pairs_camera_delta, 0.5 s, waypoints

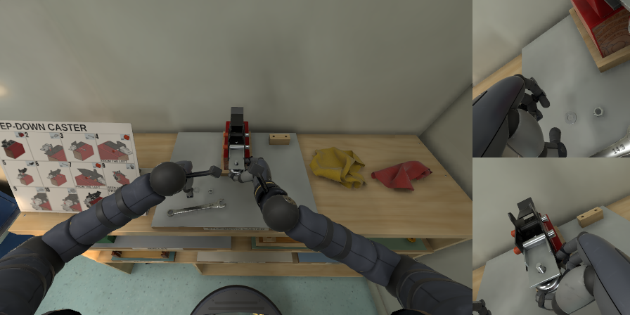R 3 33 581, -71 -1 71, 55 -63 54, 25, tips 15 18 124, 15 72 125, 6 45 63, -10 42 56, -22 42 51. L -148 91 628, 0 65 76, 19 75 -64, 20, tips 17 -23 107, 17 -71 108, 7 -44 74, -10 -40 66, -22 -39 60. Base. Head 0 50. Camera 607, 0 -64 -77

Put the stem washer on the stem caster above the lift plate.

R: position x=+0 y=+0 z=-1 rotation rx=+0.1 ry=+0.0 rz=-0.1 grip=-15 thumb thumb_x=+2 thumb_y=+18 thumb_z=-4 index index_x=+3 index_y=-20 index_z=-5 middle middle_x=+0 middle_y=+0 middle_z=+0 ring ring_x=+0 ring_y=+0 ring_z=+1 little little_x=+0 little_y=+0 little_z=+0 | L: position x=+8 y=-8 z=+6 rotation rx=+0.5 ry=-2.1 rz=-2.6 grip=+1 thumb thumb_x=-1 thumb_y=+0 thumb_z=+0 index index_x=+0 index_y=-1 index_z=+0 middle middle_x=+0 middle_y=+0 middle_z=-1 ring ring_x=+0 ring_y=+0 ring_z=-1 little little_x=+0 little_y=+0 little_z=+0 | base forward=+0 left=+0 turn_left=+0.0 | head pan=-0.1 tilt=+0.0
